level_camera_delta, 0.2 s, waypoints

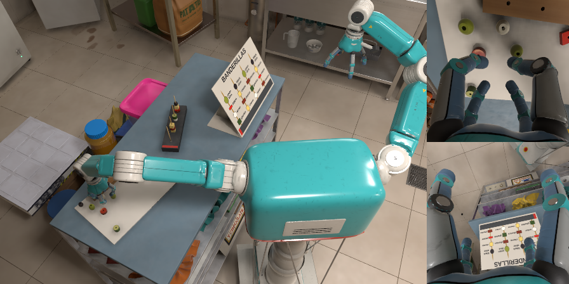R 457 877 1063, 0 100 0, -100 0 -3, 126, tips 0 -73 123, 72 0 123, 0 72 123, -72 0 123. L -505 1222 715, 0 100 1, -22 -1 97, 38, tips 0 26 123, 26 0 124, 0 -26 123, -26 0 123. Base. Camera 1313, -4 78 62, 100 5 0

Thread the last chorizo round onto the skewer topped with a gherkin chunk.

R500500500 L482519473500498500499t500500500i500500500m500500500r500500500 B500500500
